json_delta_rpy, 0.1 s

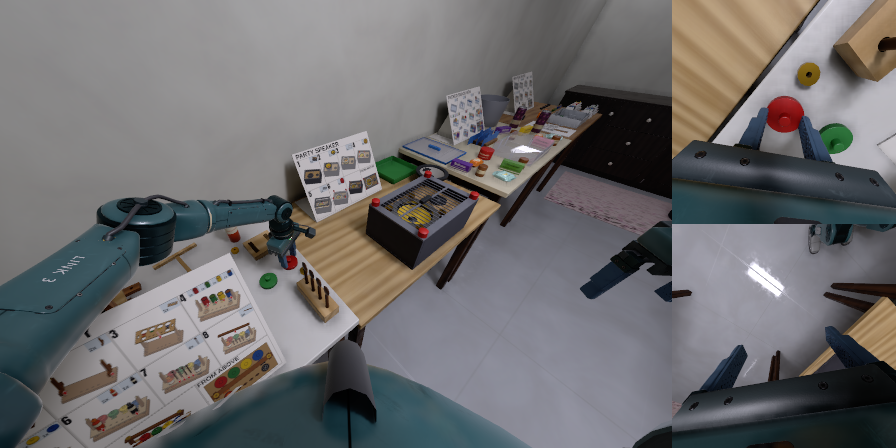R 325 -462 283, 0 0 -100, 0 100 0, 110. L 575 178 26, 1 0 -100, -94 33 0, 44. Base. Camera 113 3 606, 74 3 -67, 4 -100 0

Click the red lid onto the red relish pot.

{"left": {"grip": 0.03}}
